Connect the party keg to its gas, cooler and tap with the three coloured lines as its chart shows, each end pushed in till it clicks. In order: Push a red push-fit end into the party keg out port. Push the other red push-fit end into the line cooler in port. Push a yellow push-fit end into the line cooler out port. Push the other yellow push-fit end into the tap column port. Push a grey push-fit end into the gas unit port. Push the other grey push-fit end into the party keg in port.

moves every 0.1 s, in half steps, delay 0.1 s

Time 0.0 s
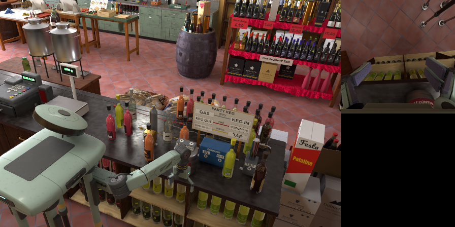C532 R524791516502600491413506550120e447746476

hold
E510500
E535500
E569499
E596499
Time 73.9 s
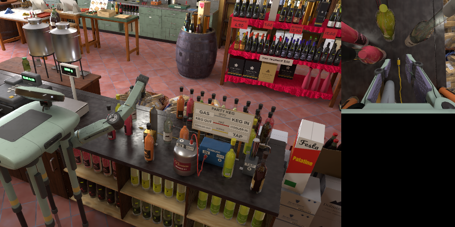C532 R444765698476595519546494589037e418747616

R538602509480496496500
R538604507482494495500e499528538
R536606508484492494500e498528534
R529602506486492496500e498528528
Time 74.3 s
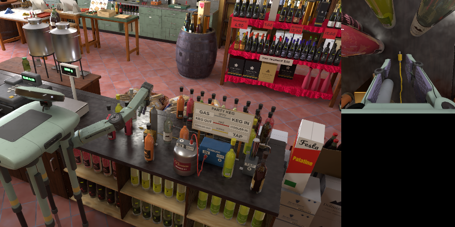C532 R452787700477597504542506591037e418754625

R520590504491494497500e503534516
R509566502
R502540501499500496500
R500518500
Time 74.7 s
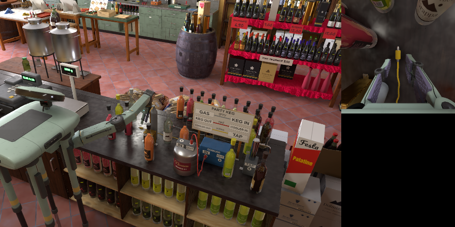C532 R456804700479598498539511592037e419761629

R500506500
hold
hold
R498506499500500500491
R498514499
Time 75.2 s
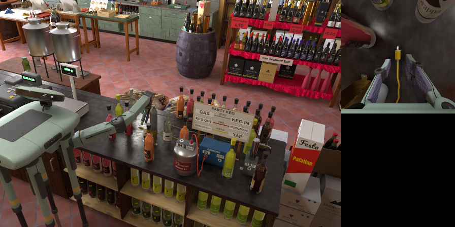C532 R456805700480598498539510591037e419762627

R499526496
R496536495
R494544495
R493540498
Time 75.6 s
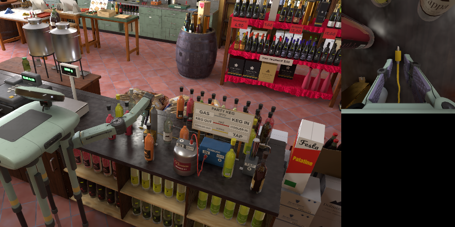C532 R455810700480598497539510591028e421765625

R493532498
R496518499
R498508501
hold
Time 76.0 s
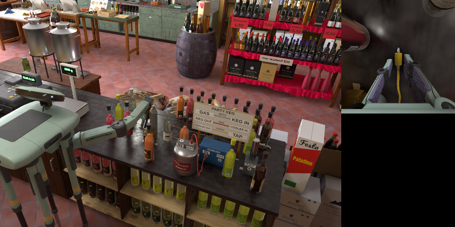C532 R454817699480598498539510591028e422768623

R500500500501500502500
hold
R500500500500500500472
hold
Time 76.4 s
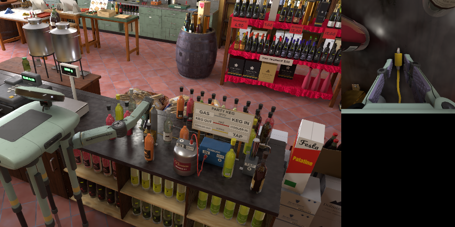C532 R454817699479598498539510591028e422768623

hold
hold
hold
hold
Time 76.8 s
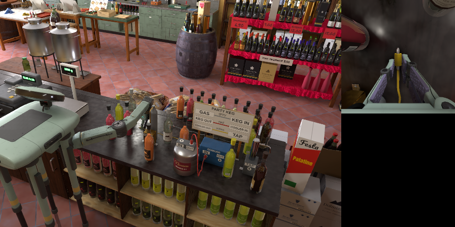C532 R454817699480598498539510591018e422768623

hold
hold
R500486500
R498468501
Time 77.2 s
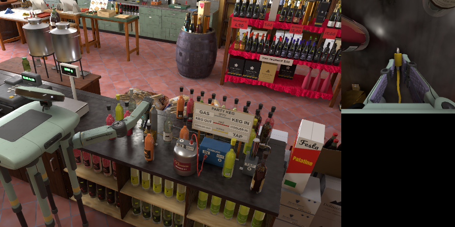C532 R454817699480598498539510591017e422768623

R494438502504502499500
R490414503508504498500
R489398503510508499500
R487388504514510498500
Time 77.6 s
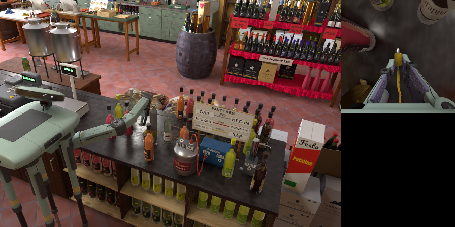C532 R453806700481598501541507591017e421763622

R489388503517512495500
R489386505519514494500
R489384505522516496500
R491384505524518495500
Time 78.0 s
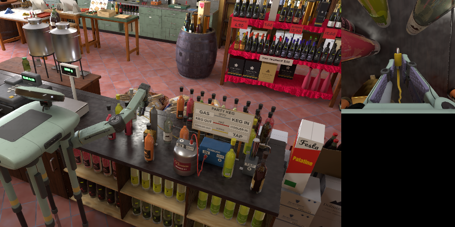C532 R450782701484598514549496587017e420752617

R493386504525520494500
R495386506527520494500
R497386505531522493500
R499386502532522495500
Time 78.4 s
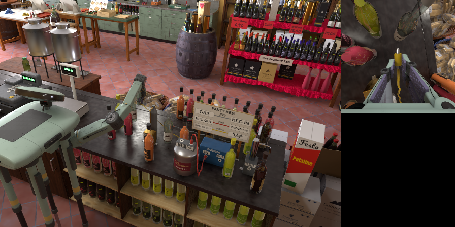C532 R449757702492594533560478577017e417742610

R501384502534524496500e489472464
R501386502536524495500e498490471
R502384501539526497500e503504476
R504382499541526498500e502502479
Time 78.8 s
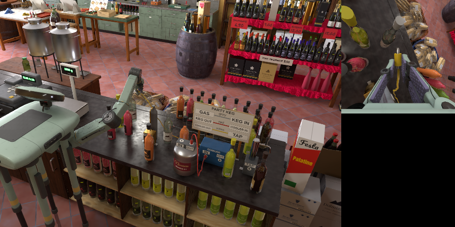C532 R448733702503583555570459558017e415737603

R506384498543524498500e503506482
R506386498543522498500e502504480
R507388496546522501500
R507386494546522501500
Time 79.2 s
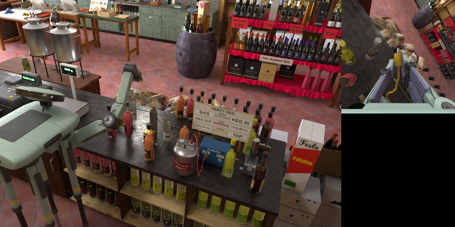C532 R449708702516563576577444530017e415737600

R503392491544518501500
R503400491542514500500
R503414491538512501500
R503426489534510500500
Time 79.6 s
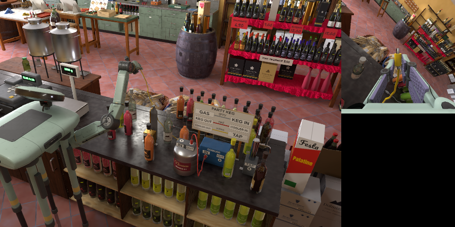C532 R450686700526537589580440501017e414735595

R499436490529508500500
R499446490525506499500
R497452490520504498500
R499458490516504499500
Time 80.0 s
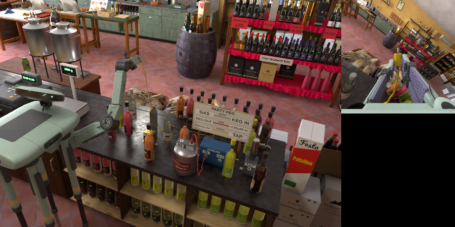C532 R450671698531517593580442484017e414735592

R500464492515502500500
R498468492512502498500
R498472492512502498500
R496476493510502497500
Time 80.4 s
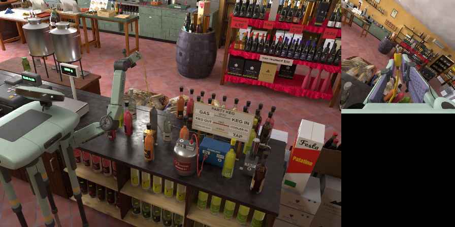C532 R449663696533507594579444476017e414735591

R496478493508502498500
R496478493508502500500
R496478493508500500500
R496480493508500498500
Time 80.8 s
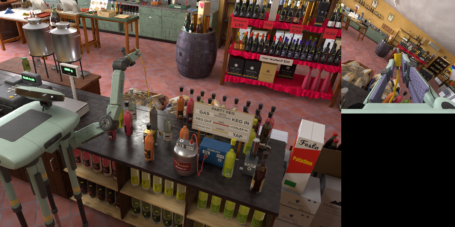C532 R449658694535501594578445471017e414734590

R496480493506502498500
R495480491506502498500
R493478492506500498500e500502508
R493480492505500496500e504506513
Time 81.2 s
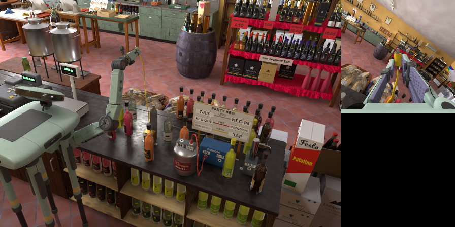C532 R448654693536496593578445468017e413733589

R496482493505502496500e504506513
R495482491506502498500e503502510
R493482492504502499500e499498504
R493484492503502497500
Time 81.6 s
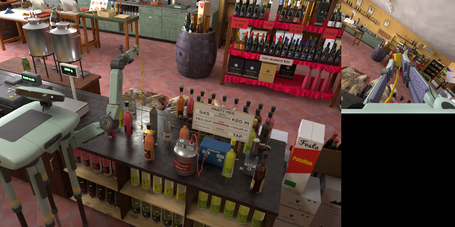C532 R446650691536492593576445466017e414735592

R494488493
hold
R499496498
R500498500
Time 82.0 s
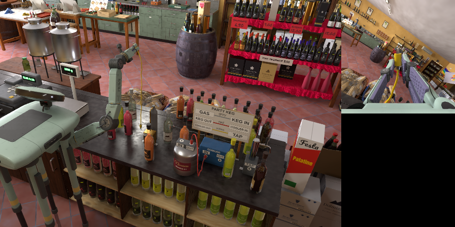C532 R445648689537490593575445464017e413734592

hold
hold
hold
hold
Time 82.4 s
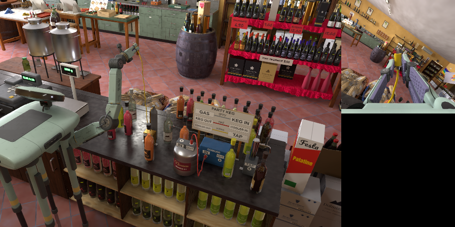C532 R445647689537490593575445464017e413733592

hold
hold
hold
hold
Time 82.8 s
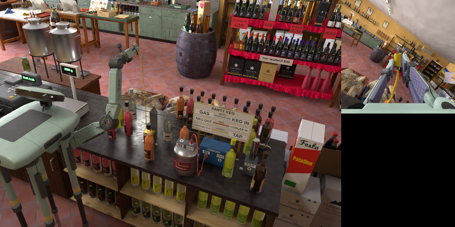C532 R445647689537490593575445464017e413733592

hold
hold
hold
hold
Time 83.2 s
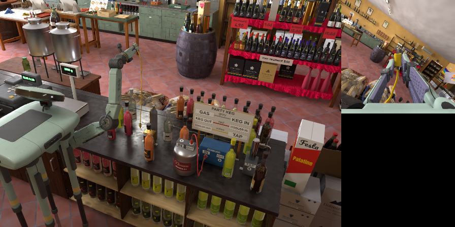C532 R445647689537490593575445464017e413733592

hold
hold
hold
hold
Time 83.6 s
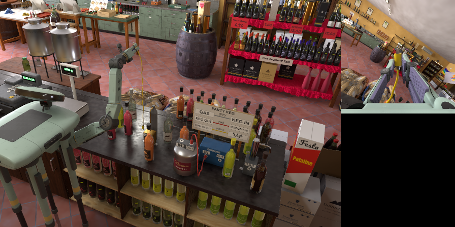C532 R445647689537490593575445464017e413733592

Re506508513
Re511516528
Re510516534
hold
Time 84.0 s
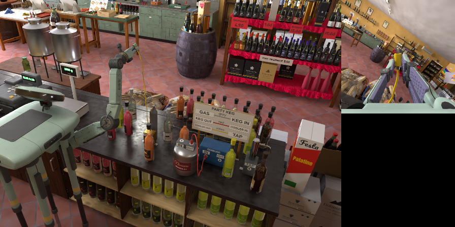C532 R445647689536490593575445464017e414735594

R500500500
hold
hold
hold
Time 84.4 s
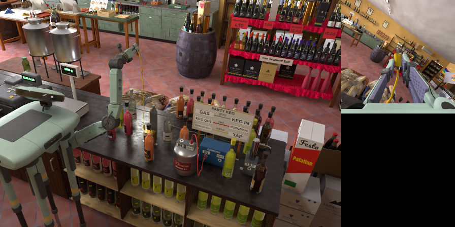C532 R445647689537490593575445464017e415736597

B499500500
B493501499
B483503497
B472505495
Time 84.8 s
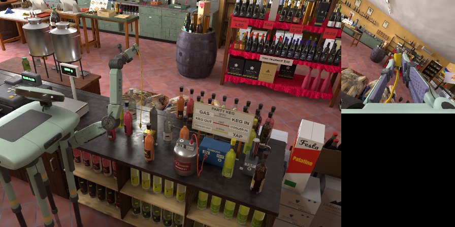C532 R445648689537490593575445464017e414736596

B462507494
B453509493
B445510491
B438511490
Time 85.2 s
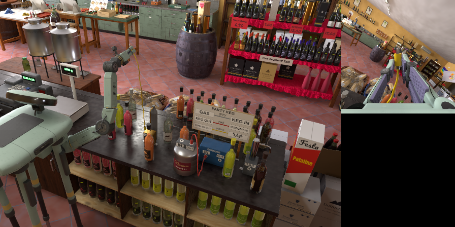C532 R439648674538490592575445463017e407736582

B435512490
B431513489
B432513489
B432513489
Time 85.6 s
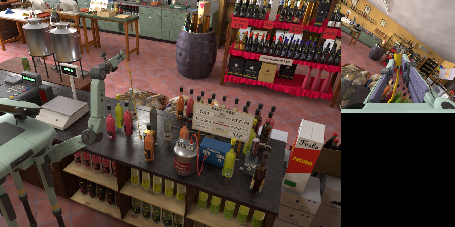C532 R427647647541490591574445461017e392736556

B436512490
B441511491
B447510492
B454508492
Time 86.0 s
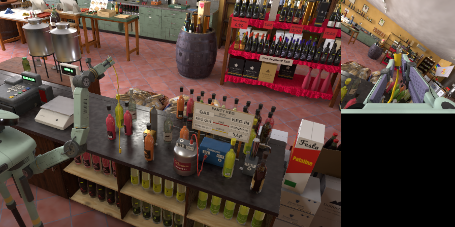C532 R414647620544490589572445458017e377736531

B464506494
B474505496
B485503498
hold
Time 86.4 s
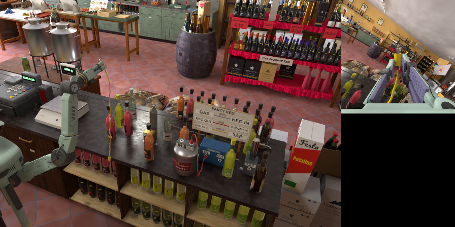C532 R406647605545490589572445457017e367736516

B500497498
B502492497
B502487495
B502482494
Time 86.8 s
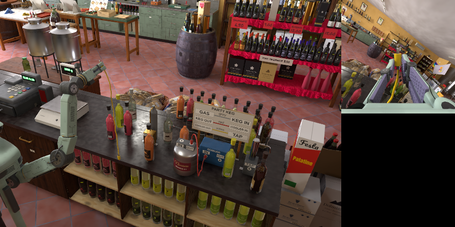C532 R407648603546490588571445457017e368736514

B502477492
B503473491
B504469489
B505465488
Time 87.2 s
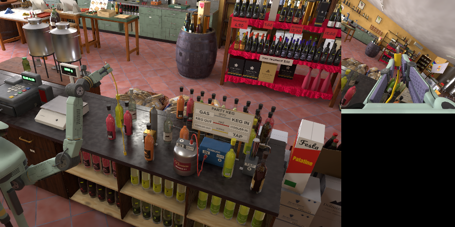C532 R419647596548490587570445455017e377736508

B505463487
B505461486
B505458485
B506456485
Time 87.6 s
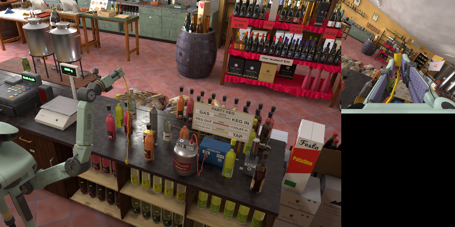C532 R438647585551490585569445453017e393736498

B506456485
B506456484
B506455484
B506456485
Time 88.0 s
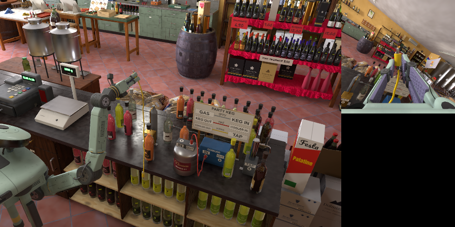C532 R460647569555490583566445450017e411736485

B506458486
B505459486
B505462486
B505465487
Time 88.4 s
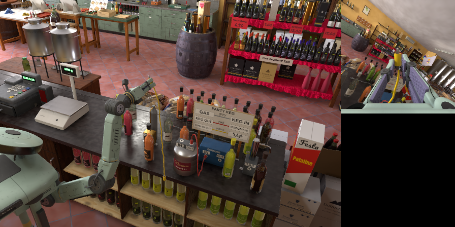C532 R481648554558490581564445447017e428736472

B505469489
B504473491
B503477492
B502481493
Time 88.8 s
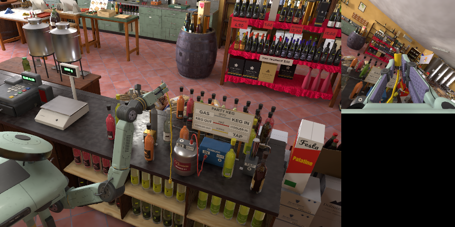C532 R496648541561490579563445445017e441736461

B502486495
B501491497
hold
B501498500
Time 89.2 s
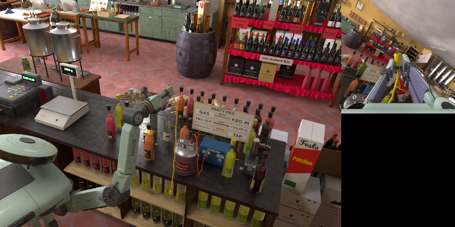C532 R503648535562490578562445444017e447736456

B502496500
B503492501
B505488501
B506485501
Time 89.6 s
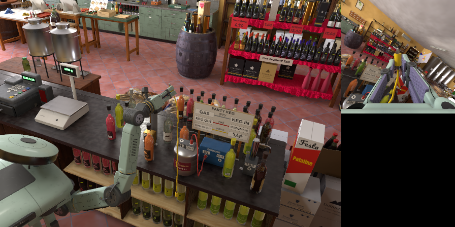C532 R505647535562490578562445444017e448736455

B507482501
B508478501
B510474501
B511472501
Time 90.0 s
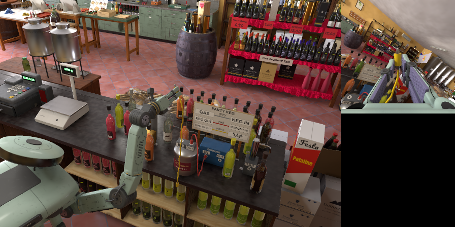C532 R511647533562490578562445444017e456736453

B512470502
B513466502
B514464502
B515463502
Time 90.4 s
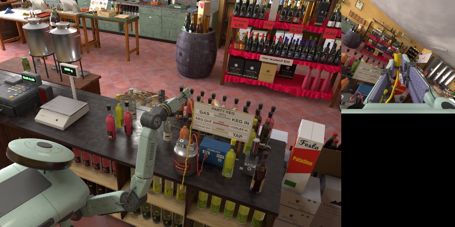C532 R524647529562490578562445444017e469736449

B516461502
B517458502
B517457502
B517456503
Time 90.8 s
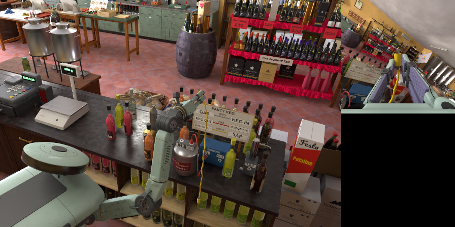C532 R541647524561490578562445445017e486736444

B517455503
B518454502
B518454502
B518454503
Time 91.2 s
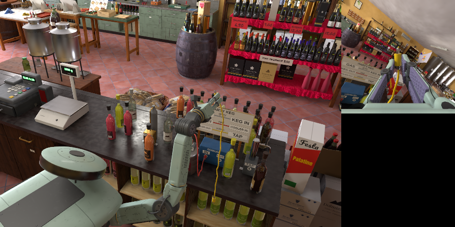C532 R559647519561490579563445445017e505736438

B518455503
B518454502
B518455502
B517456502
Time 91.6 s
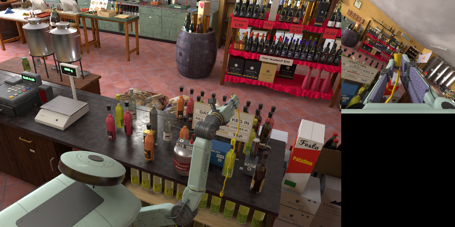C532 R578647514560490579563445445017e525736432

B517457503
B516459503
B516461502
B515461502
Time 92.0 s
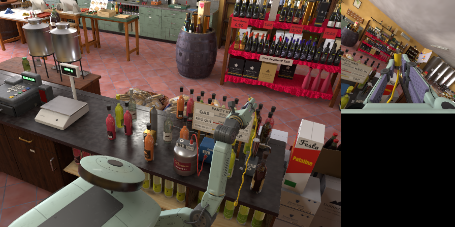C532 R597648509559490580564445446017e543736427

B514464502
B513467502
B512469501
B511472501
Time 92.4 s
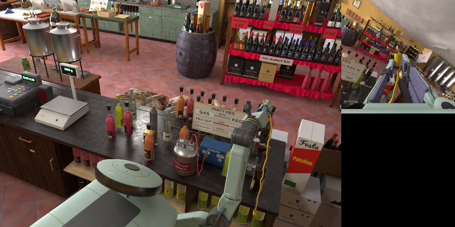C532 R612648505559490580564445446017e558736423

B510475501
B509478501
B507482501
B506485501
